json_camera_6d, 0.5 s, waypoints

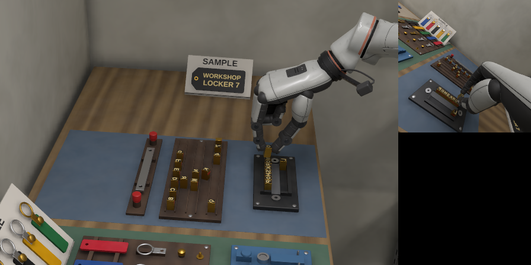R 145 23 1376, -20 84 50, -98 -17 -10, 0, tips 21 50 176, 23 80 178, 9 62 92, -14 58 82, -30 58 74. Base. Camera 799, 3 -86 -51
{"arm": {"position": [0.145, 0.023, 1.376], "rotation": [0.000, 0.511, -0.860, -0.979, -0.175, -0.104], "gripper": 0.000, "thumb": [0.021, 0.050, 0.176], "index": [0.023, 0.080, 0.178], "middle": [0.009, 0.062, 0.092], "ring": [-0.014, 0.058, 0.082], "little": [-0.030, 0.058, 0.074]}, "base": [0.000, 0.000, 0.000]}

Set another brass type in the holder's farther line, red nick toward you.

{"arm": {"position": [0.180, 0.050, 1.382], "rotation": [-0.104, 0.501, -0.859, -0.977, -0.213, -0.006], "gripper": 0.000, "thumb": [0.023, 0.063, 0.172], "index": [0.025, 0.070, 0.174], "middle": [0.009, 0.064, 0.089], "ring": [-0.015, 0.061, 0.080], "little": [-0.031, 0.059, 0.072]}, "base": [0.000, 0.000, 0.000]}
